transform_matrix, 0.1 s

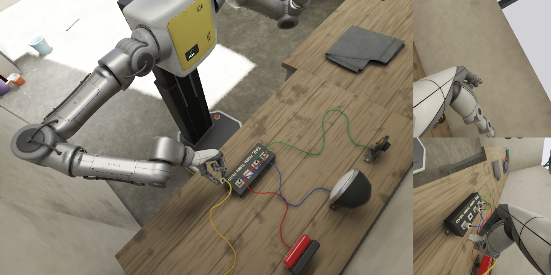R 481 -351 1008, 61 -19 -77, 16 98 -11, 6, tips 16 33 134, 17 62 135, 7 49 67, -11 47 60. L 578 232 1348, 63 -76 16, -78 -62 12, 104, tips 9 10 133, 25 -112 135, 6 -113 135, -11 -113 131. Camera 697 -497 1728, -43 29 -86, 77 62 -17
right matrix: -0.774 0.158 0.613 0.481 0.051 0.981 -0.189 -0.351 -0.631 -0.115 -0.767 1.008; gripper: 0.006; thumb: 0.016 0.033 0.134; index: 0.017 0.062 0.135; middle: 0.007 0.049 0.067; ring: -0.011 0.047 0.060
left matrix: -0.010 -0.779 0.627 0.578 0.201 -0.616 -0.762 0.232 0.980 0.118 0.162 1.348; gripper: 0.104; thumb: 0.009 0.010 0.133; index: 0.025 -0.112 0.135; middle: 0.006 -0.113 0.135; ring: -0.011 -0.113 0.131

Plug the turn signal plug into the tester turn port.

right matrix: -0.629 0.135 0.765 0.500 0.090 0.991 -0.101 -0.303 -0.772 0.006 -0.636 0.999; gripper: 0.000; thumb: 0.021 0.073 0.115; index: 0.025 0.024 0.113
left matrix: -0.011 -0.779 0.627 0.578 0.201 -0.616 -0.762 0.232 0.979 0.118 0.163 1.347
